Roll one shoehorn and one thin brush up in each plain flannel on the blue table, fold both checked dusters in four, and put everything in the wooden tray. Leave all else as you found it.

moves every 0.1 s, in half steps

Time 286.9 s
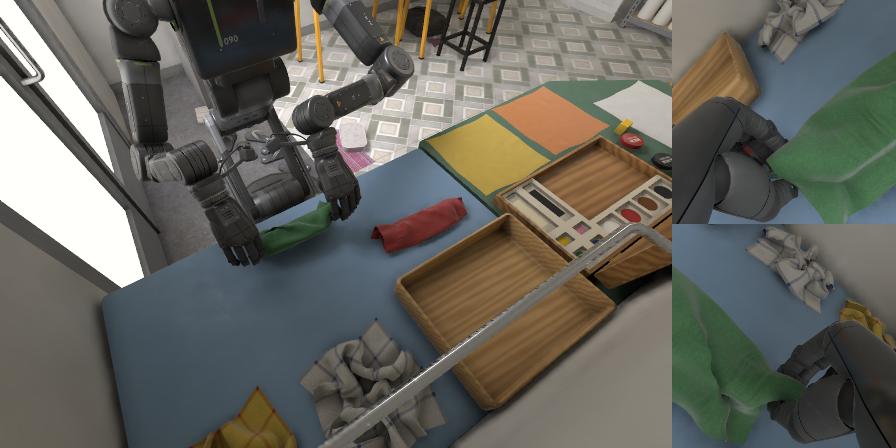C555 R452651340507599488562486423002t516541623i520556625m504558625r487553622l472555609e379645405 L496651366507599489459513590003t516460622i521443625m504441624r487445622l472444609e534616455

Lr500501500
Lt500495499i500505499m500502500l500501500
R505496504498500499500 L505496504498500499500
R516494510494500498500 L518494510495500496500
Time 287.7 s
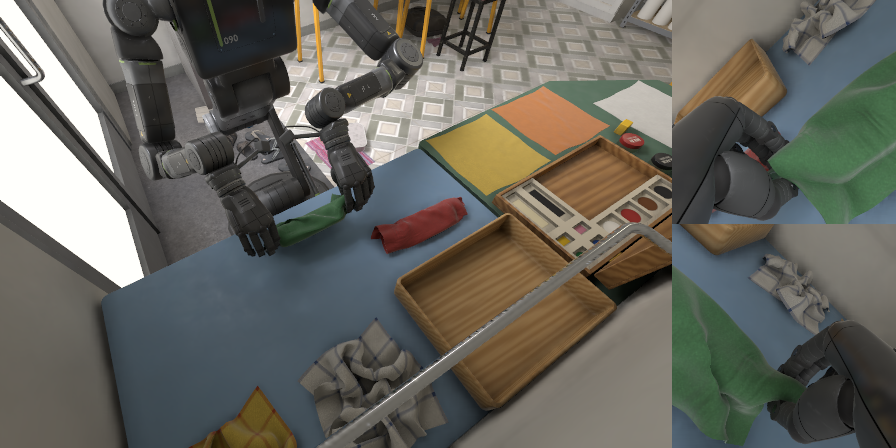C555 R462649344513597479561475424002t516541623i520556625m504558625r487553622l472555609e383647409 L506649371513597479461525589002t516460623i521444625m504443624r487448622l472446609e540616462

R554488527484500490500 L554488529484500490500
R552490526484500490500 L552490526484500490500
R550492528486500491500 L552494526486500491500
R552494526486500491500e517506512 L554496529486500493500e532494555
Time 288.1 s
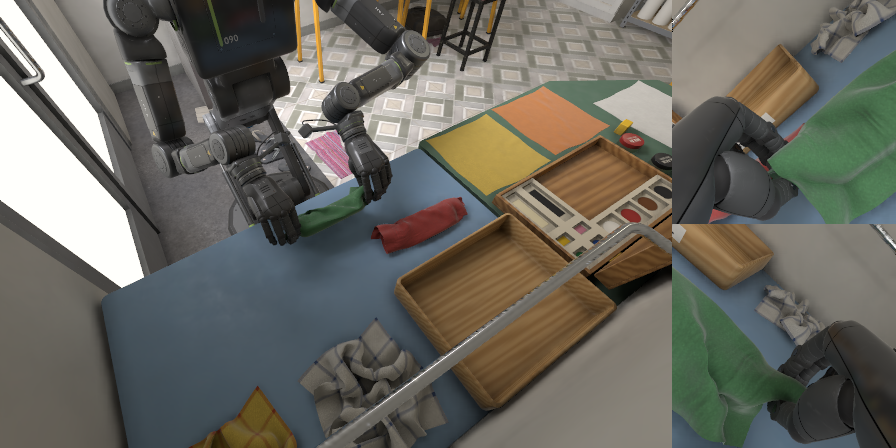C555 R474647349519593469559464428002t516541623i520556625m504558625r487553622l472555609e389649414 L517647376519593469462536585002t516460623i521444625m504443624r487448622l472446609e547616473

R554498527486500493500e509500499 L554498529486500493500e529492557
R552500526486500493500e506498494 L552498528486500491500e525494555
R550498526486500491500e508498494 L552498526486500491500e521494556
R550500526486500491500e512498496 L552500526486500491500e519494555
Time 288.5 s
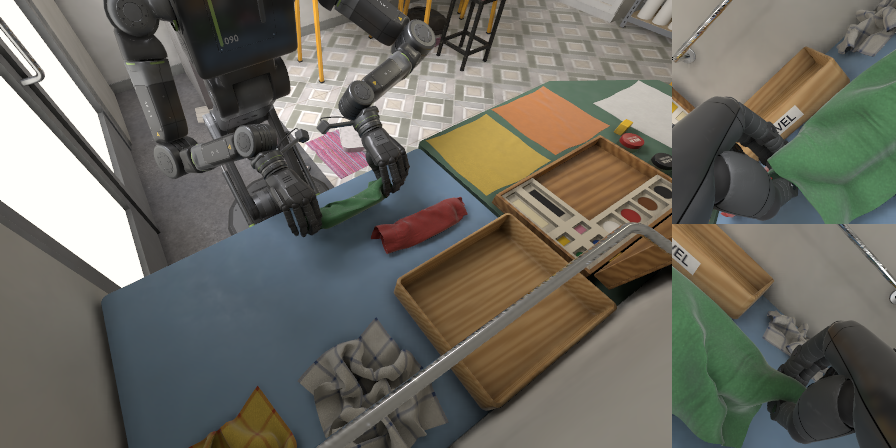C555 R485647354525588460556453432002t516541623i520556625m504558625r487553622l472555609e391649414 L529647381525588460465547581002t516460623i521444625m504443624r487448622l472446609e552614485

R552498526486500491500e515496494 L552500526486500491500e517492555
R552500526486500491500e517496493 L552500526486500491500
R553498524486500491500e522494493 L552498526486500493500
R550500526488500492500e524494491 L552498526487500494500
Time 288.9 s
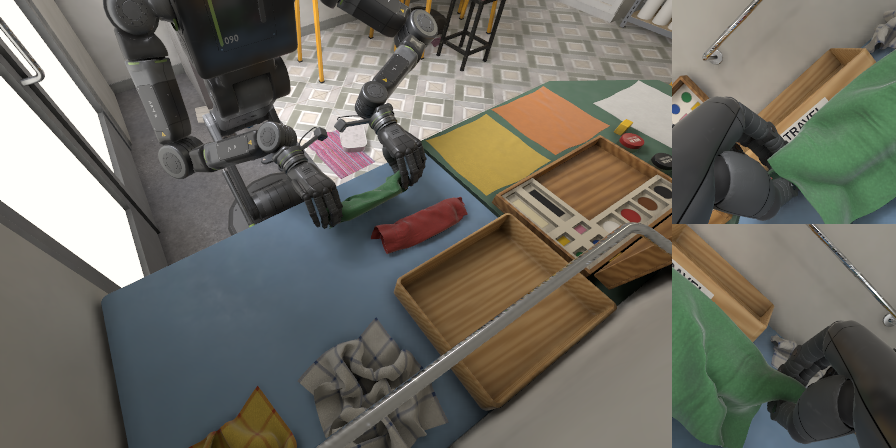C555 R497647360530582451553443437002t516541623i520556625m504558625r487553622l472555609e395649412 L540647386529582451468557576001t516460623i521444625m504443624r487448622l472446609e555613497

R550498526488500492500e527494495 L552498526488500492500
R550500526486500491500e533500507 L552500526486500491500
R553498524486500491500 L552500526486500493500
R552500526487500494500 L553500524487500494500
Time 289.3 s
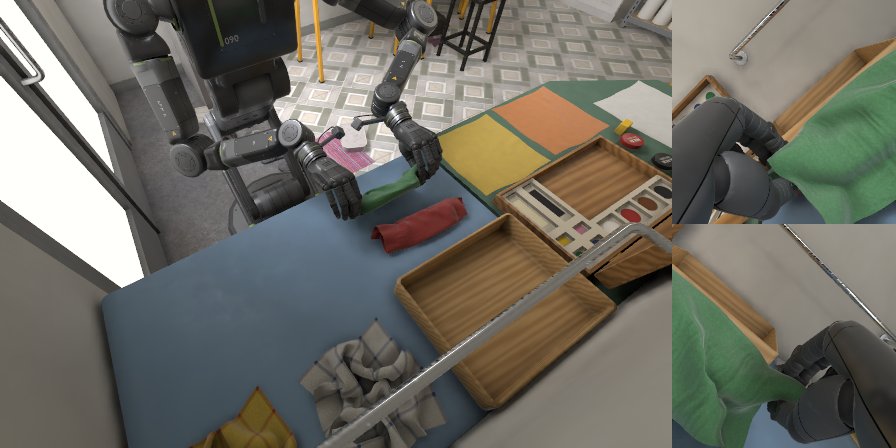C555 R507647364534576445550436442001t516541623i520556625m504558625r487553622l472555609e402648414 L550647391533576445471564571001t516460623i521444625m504443624r487448622l472446609e556611507

R550498526487500494500 L551498524488500492500
R545500522489500494500 L545498522490500492500
R538500519491498495500e528494510 L540498520491500495500
R529498514493500496500e522492499 L529498514493500496500
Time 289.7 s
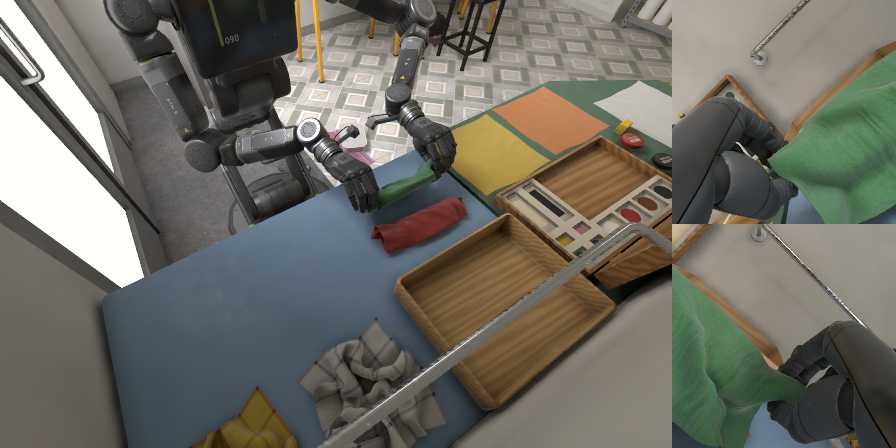C555 R518647369537570439547429448001t516541623i520556625m504558625r487553622l472555609e410648418 L561647396537570439475571566001t516460623i521444625m504443624r487448622l472446609e556609514

R518498510495500496500e515494494 L520498511495498496500
Re506498496
R500498500
hold
hold
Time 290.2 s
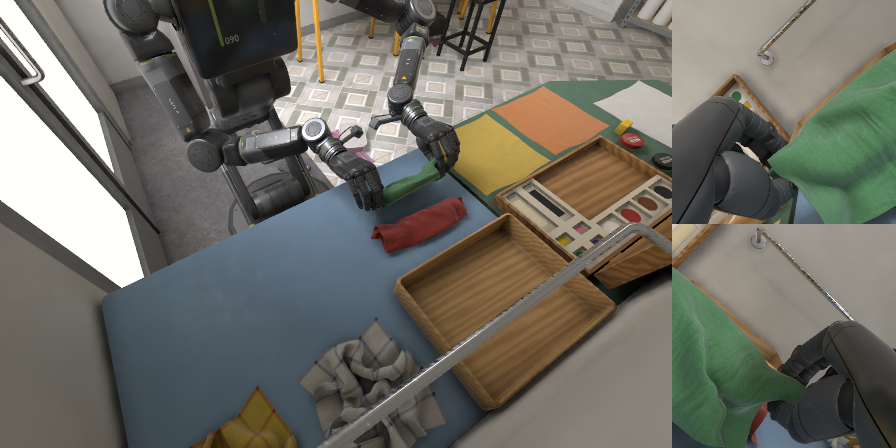C555 R520647370538568437546427449001t516541623i520556625m504558625r487553622l472555609e412647417 L563647397538568438475572564001t516460623i521444625m504443624r487448622l472446609e556609516

hold
hold
L498498499
R494498498 L496498499
hold
hold
L498496499
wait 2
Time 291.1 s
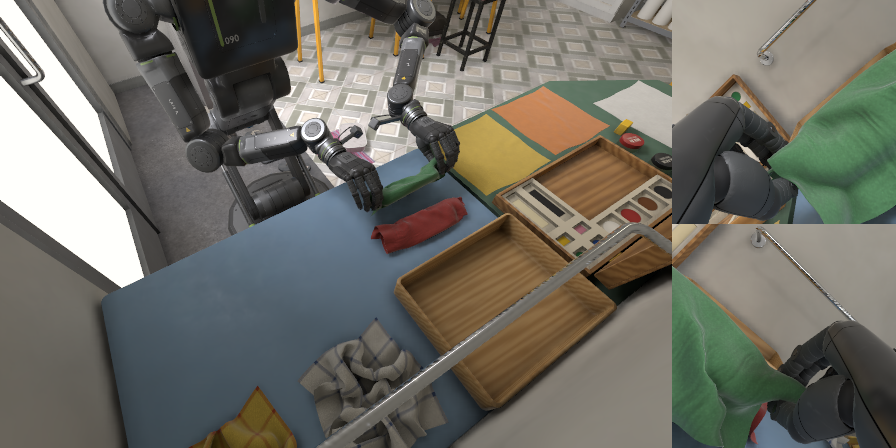C555 R519647370538568438546428449001t516541623i520556625m504558625r487553622l472555609e411647417 L563647396538568438475572564001t516460623i521444625m504443624r487448622l472446609e556609516

R497502501 L497502501498500499500
R494506504499500497500 L496506505
R493512508 L493512508498500499500
R492514510498500499500 L492512510
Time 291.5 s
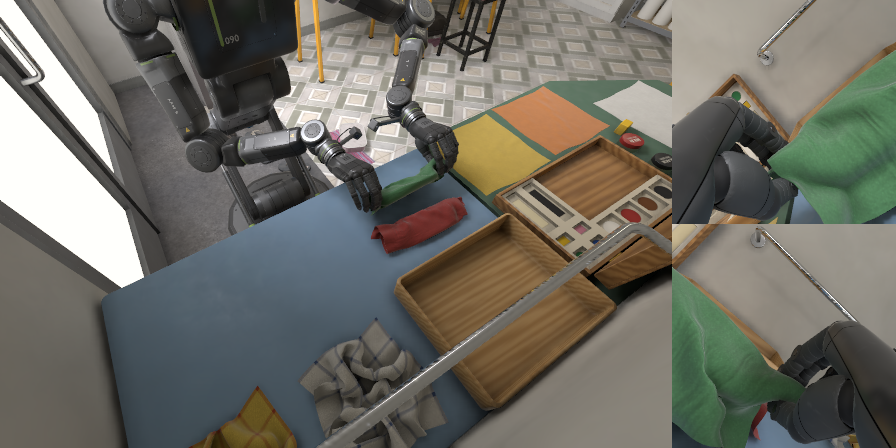C555 R519649371539568437545427449001t516541623i520556625m504558625r487553622l472555609e410648418 L563649397538568437475573564001t516460623i521444625m504443624r487448622l472446609e556610516

R492514510498500499500 L492514512497500497500
R492512512499500497500 L492512512
R489512513496500499500 L489512513
R488510515 L488510515498500499500
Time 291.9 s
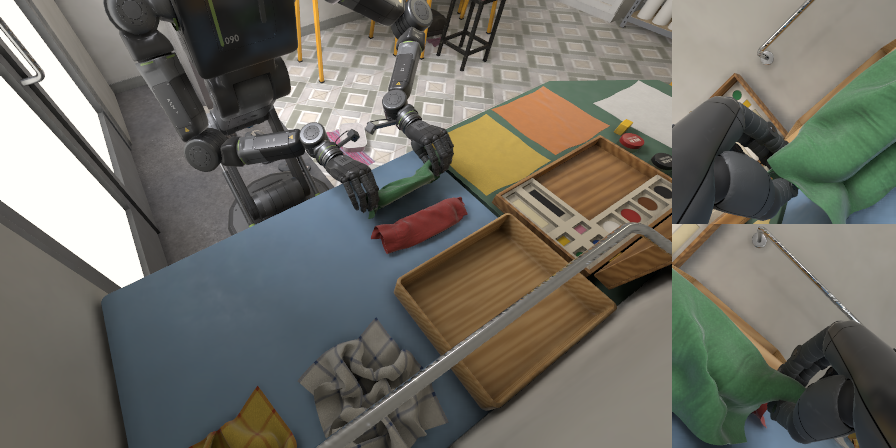C555 R518652373539567436545426450001t516541623i520556625m504558625r487553622l472555609e408649420 L561652399539566436476574563001t516460623i521444625m504443624r487448622l472446609e554612518

R488512517 L490510516
R488512515 L490510516e500496506
R489512513 L491510514
R490512511502500501500 L491512514502500501500
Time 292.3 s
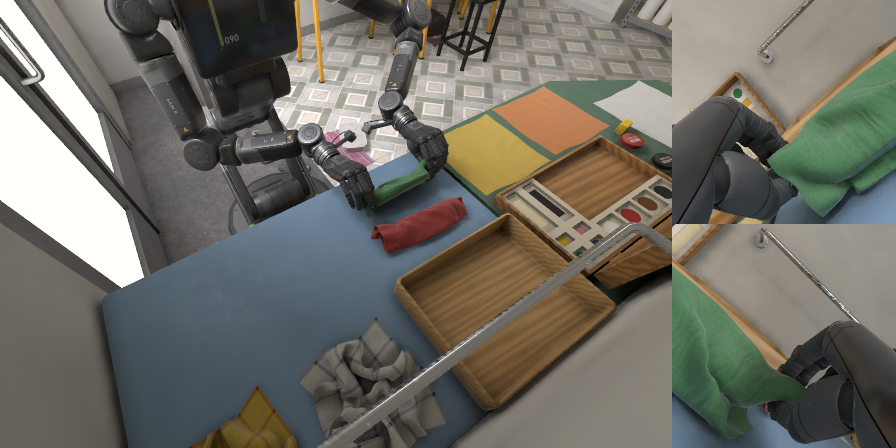C555 R515655376539566436545425451001t516541623i520556625m504558625r487553622l472555609e406650422 L559654403539566436476575562001t516460623i521444625m504443624r487448622l472446609e554612519

R492512512 L492514512
R492510510504500501500 L492510510504500501500
R493508508 L493508508504500501500
R494506506504500501500 L494506506504500501500
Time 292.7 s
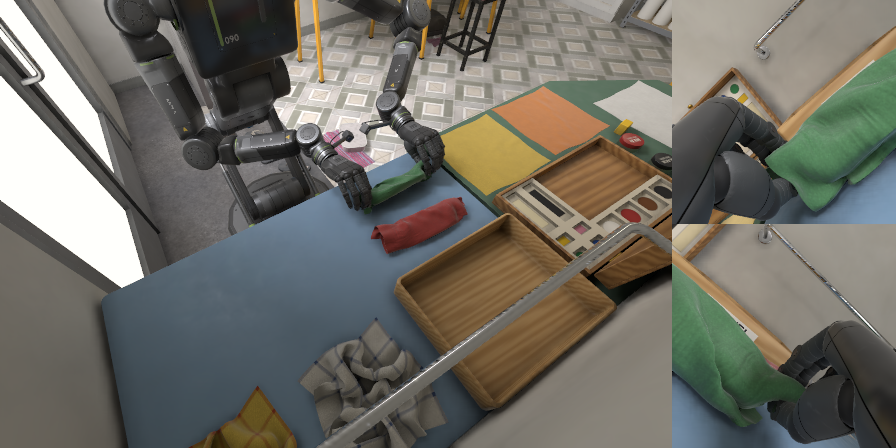C555 R514657378538568437545427449001t516541623i520556625m504558625r487553622l472555609e405651423 L558657405539567437475573563001t516460623i521444625m504443624r487448622l472446609e554612520

hold
hold
hold
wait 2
Rt500503499i500497499m500499500r500502500l500501500 L498496499t500496499i500504499m500501500r500498500l500498500
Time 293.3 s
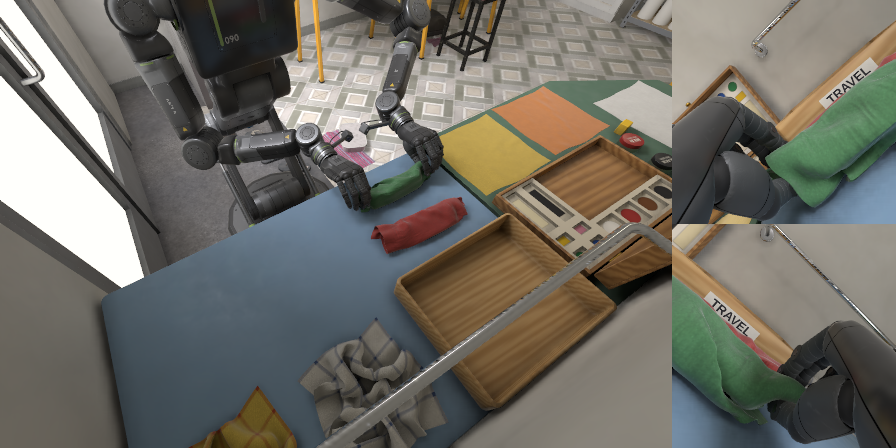C555 R514658379538568438546428448001t516541623i520556625m504558625r487553622l472555609e405651424 L557658405538568438475573564001t516460623i521444625m504443624r487448622l472446609e554612521

R499496497502500501500t500495500i501504500m500504500r500508500l499507500 L501494498502500501500t500504501i500497500m500495501r500491500l499493500
R499494497504500501500t499486502i501511501m500510501r500511500l499512500 L501494498503500503500t499514501i500489500m500489501r500487500l500486500
R499494497t499483502i500514501m500512501r500514500l500515500 L499494497t499516501i500486500m500487500r500484500
R501494498501500503500r500512500 L499494497504500501500t500514501m500491500r500488500l500490500
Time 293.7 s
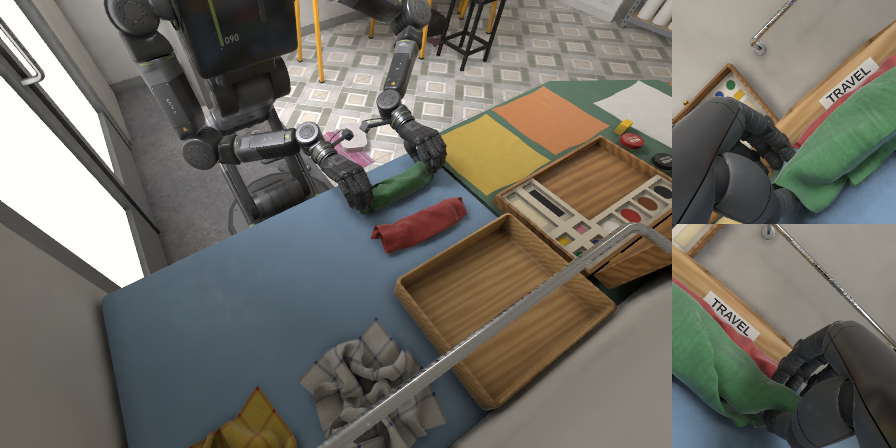C555 R514657378537570439546429447025t515528624i521567625m504568626r487565622l472568609e405651424 L558657405537570439474571565025t515473624i521433625m504432625r487434622l472433609e554611521

R501496498503500503500i500505500l501507500 Ll501493500
R499496497 L498496499502500501500t500503500
hold
Ll500499500
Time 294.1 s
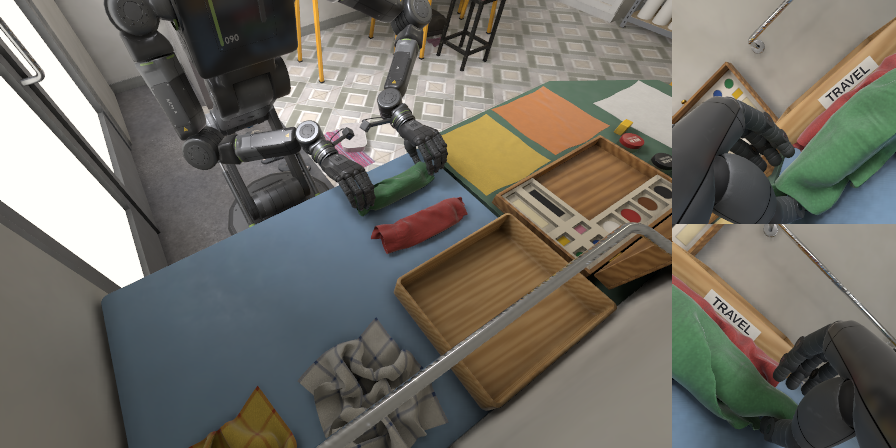C555 R514657378537571440547430446032t515523625i521570625m504571626r487571622l473573609e406651423 L558657405537571440474570566032t515477624i521430625m504430625r487429622l473428609e555611520

hold
hold
L500498500
R491498495 L507498504
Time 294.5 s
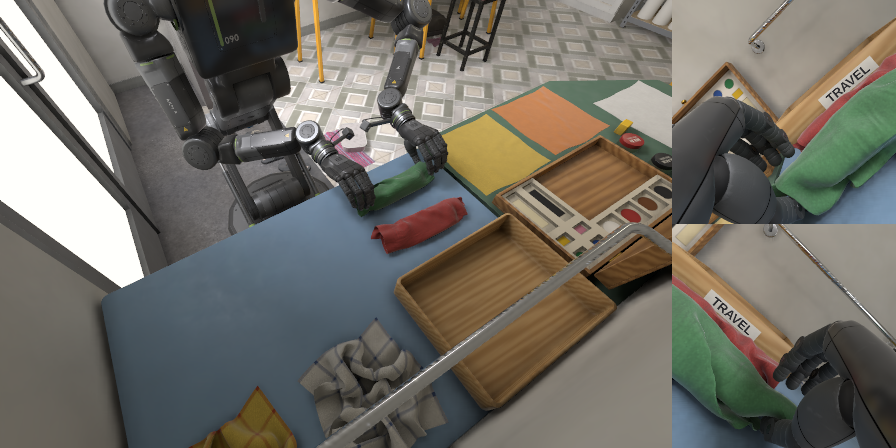C555 R514657378537571440547430446032t515523625i521570625m504571626r487571622l473573609e406651423 L558657405537571440474570566032t515477624i521430625m504430625r487429622l473428609e555611520

R482496490502500501500 L516496510502500501500
R474492485504500501500 L525494515504500501500
R468490483506500502500e477500481 L528490516506500502500
R468488483507500504500 L523488512505500504500
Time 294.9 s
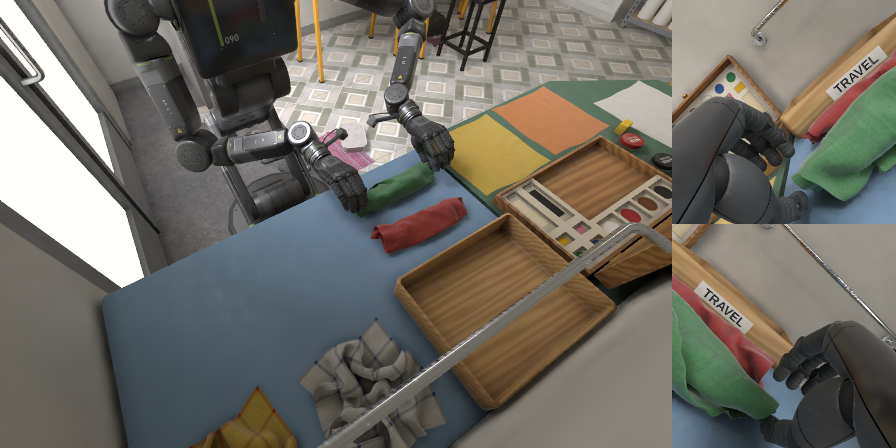C555 R509656375536573442548432444032t515523625i521570625m504571626r487571622l473573609e402651421 L563656408536573442473568568032t515477624i521430625m504430625r487429622l473428609e556607523

R470486481507500504500 L518486510505500504500
R473482480509500505500 L513484506507500504500
R475480481509500505500 L508480507509500505500
R476476479510498508500 L504476506509500505500
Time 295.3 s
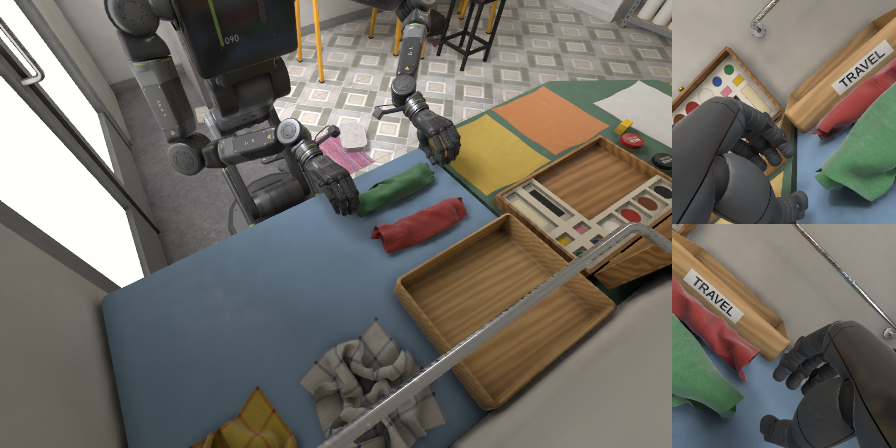C555 R503653371533578447551438441032t515523625i521570625m504571626r487571622l473573609e398650417 L566653410533577445470563571032t515477624i521430625m504430625r487429622l473428609e557603525

R477474480510498508500 L504470506511500506500
R479468480512498508500 L501466504513500506500
R481466481511498510500 L500462506513500506500
R485466482511496510500e505480460 L498462506513500506500
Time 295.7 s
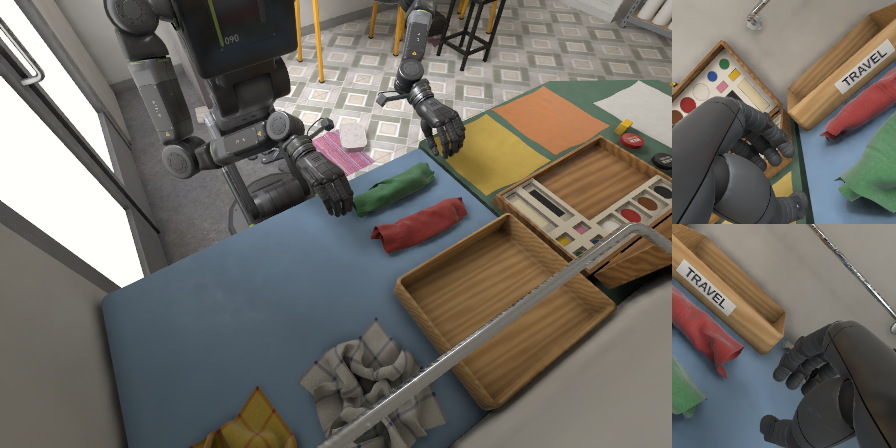C555 R499647368528584454556447437032t515523625i521570625m504571626r487571622l473573609e398648412 L566646412529583452467556576032t515477624i521430625m504430625r487429622l473428609e559596527

R489468483512496508500e502472450 L498462506511500506500
R490474486510496508500e501472454 L497470503509500505500
R492480491506498506500e502478465 L497476503507500504500
R495490496503500503500e503488480 L497486501
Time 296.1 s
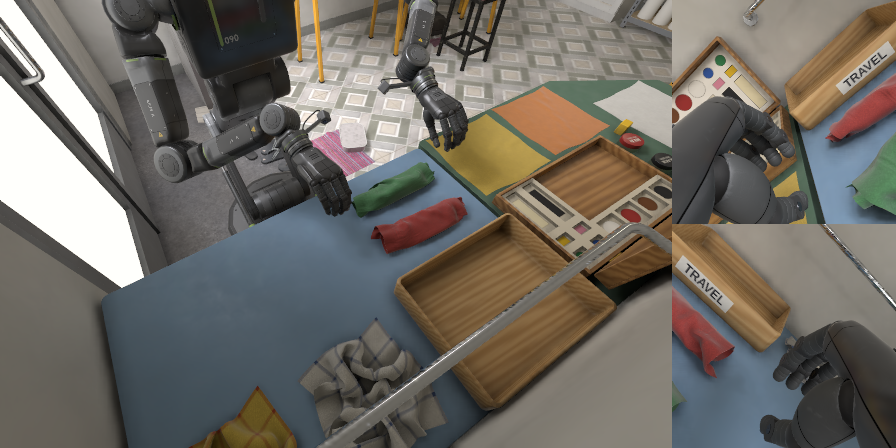C555 R498642365525588459560453435032t515523625i521570625m504571626r487571622l473573609e398643403 L566641412526586457466550579032t515477624i521430625m504430625r487429622l473428609e560591527

R498494499502500501500e503496492
hold
hold
hold
B504499500
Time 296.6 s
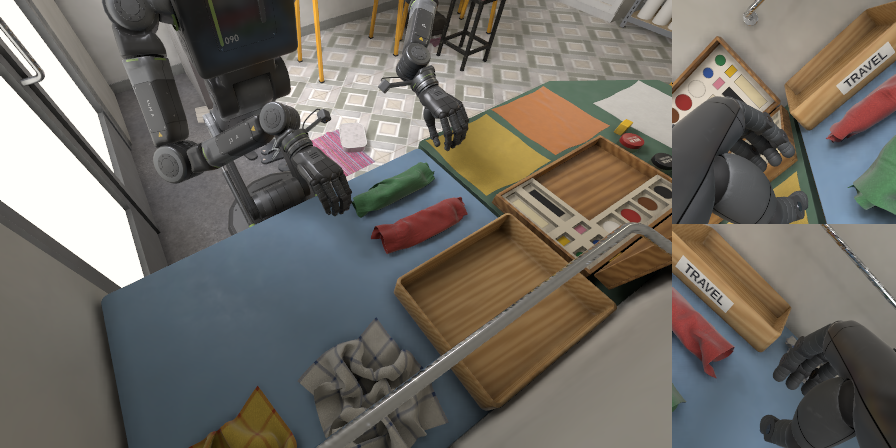C555 R498642365524588460560454435032t515523625i521570625m504571626r487571622l473573609e398642402 L566641412526587457465550579032t515477624i521430625m504430625r487429622l473428609e560591527

B515495500
B530490500
B543486500
B549484500
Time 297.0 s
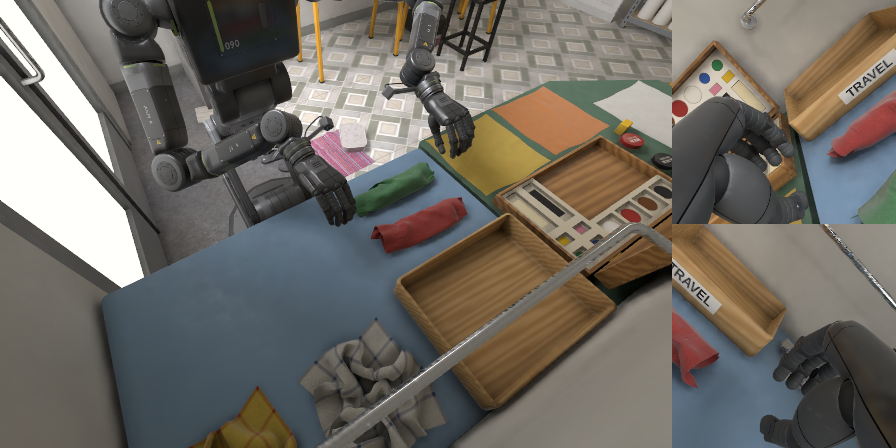C555 R500641354524588460560453435032t515523625i521570625m504571626r487571622l473573609e401642390 L568640401526586457465550579032t515477624i521430625m504430625r487429622l473428609e563591515

B548485500
B541487500
B528491500
B512496500
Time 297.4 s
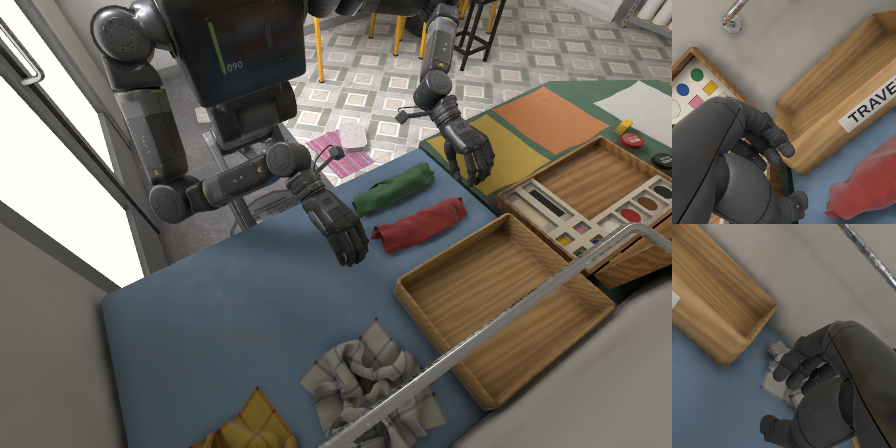C555 R505643334524589460560454435032t515523625i521570625m504571626r487571622l473573609e405642371 L573641381526587458465549580032t515477624i521430625m504430625r487429622l473428609e567591498

hold
hold
hold
hold
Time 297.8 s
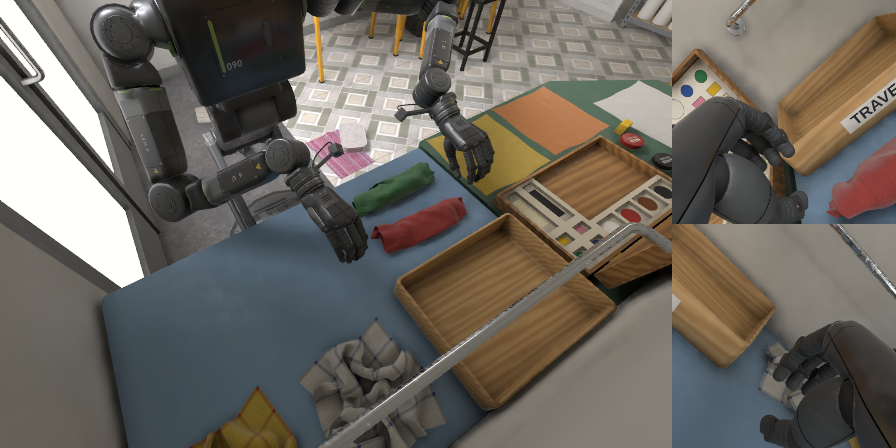C555 R505641336524588460560454435032t515523625i521570625m504571626r487571622l473573609e405642371 L573640383526586457465550579032t515477624i521430625m504430625r487429622l473428609e567591497

hold
hold
hold
hold
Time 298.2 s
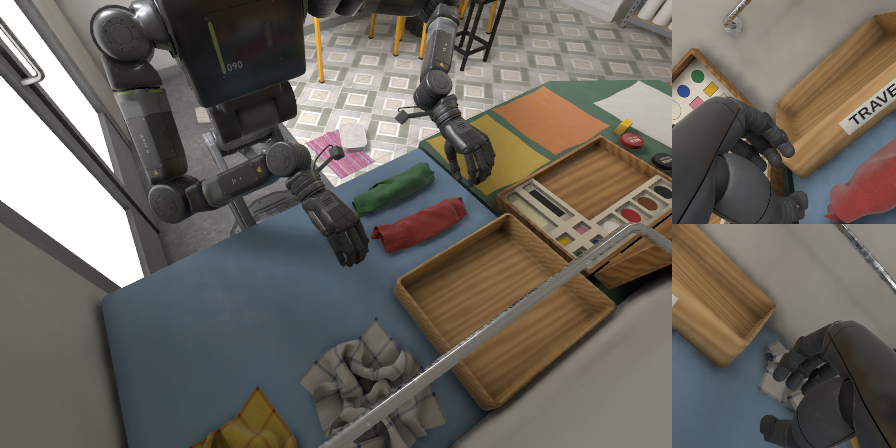C555 R505642335524588460560454435032t515523625i521570625m504571626r487571622l473573609e405642371 L573641382526587457465550580032t515477624i521430625m504430625r487429622l473428609e567591497

R497498501
hold
R496496494t500496500i500504500m500504500r500504500l500504500 L492496493t500505500i500494500m500494500r500495500l500494500
R489492482503498499500t500490500i500510500m500509500r500509500l500509500 L477490480501504503500t500511500i500489500m500488500r500489500l500491500
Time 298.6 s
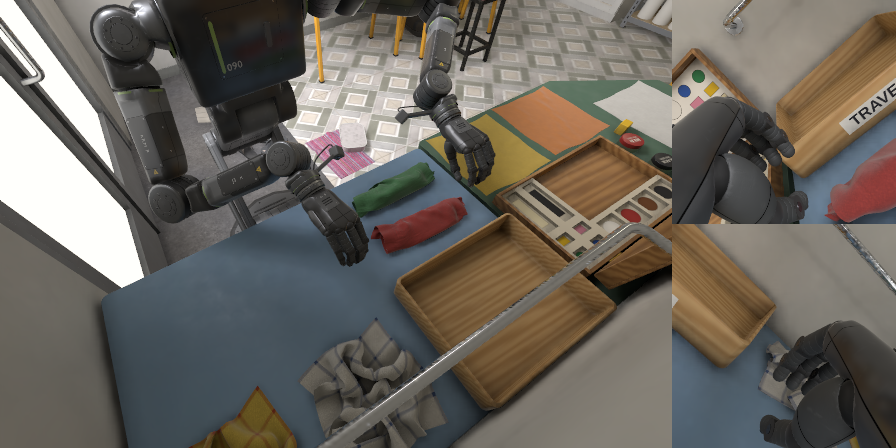C555 R505642334524588460560454435034t515523625i521571625m504571626r487572622l473573609e405642371 L573641382526586457465550579034t515478624i521429625m504429625r487428622l473427610e567591497

R483488469503498497500t500485500i500515500m500514500r500513500l500515500 L460484461501506503500t500516500i500484500m500484500r500484500l500484499
R479486457503496497500t500483500i500517500m500517500r500515500l500514499 L449482446501508504500t500518500i500482500m500482500r500482500l500483498
R477486450503496497500t500482500i500518500m500518500r500518500l500513497 L441482438501510504500t500517500i500483500m500484500r500484499l500484496
R478486448503496497500l500510496 L442482436501510504500l500491497
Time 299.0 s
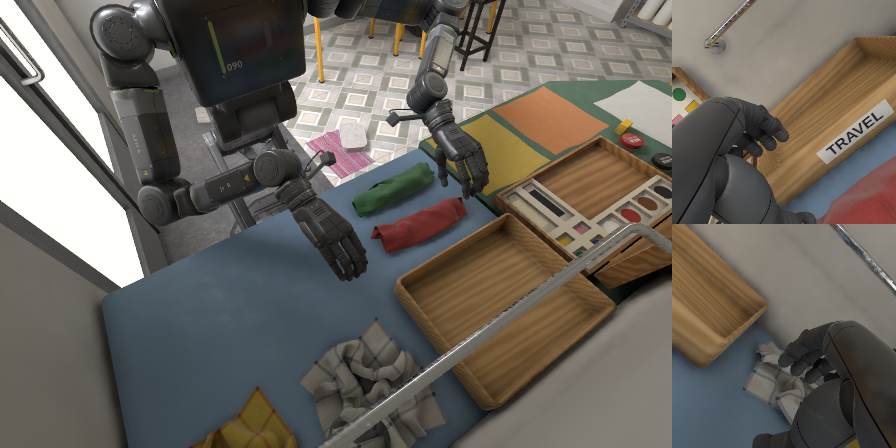C555 R502640326527589463561454435071t514504625i521590626m504590626r487589622l473590609e401640367 L563638371521587456468548582074t515497624i521408626m504408625r487408622l472406608e568596487

R480488449505496498500m500507499 L442484436501508504500i500495500
R480490449505496498500 L444486436501508504500r500498500e499516428
R481490449503496497500l500501500 L444488434503508503500
R481492449503496497500 L447488433501508503500
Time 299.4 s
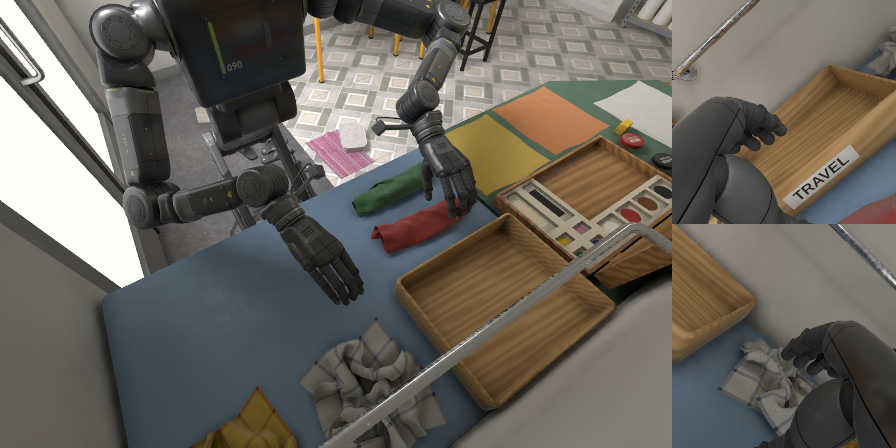C555 R498638316529589466562455436085t514497625i521597626m504597625r487597622l472598606e397636362 L552635358516589456472546584085t515503624i521403626m504404625r487403621l472402606e568599472

R482494447503496499500 L446492431501508503500
R484494448503496499500 L449494432502508501500
R486494449 L450496430502508501500e480508421
R488498449503496499500 L453500429502506501500e477506420
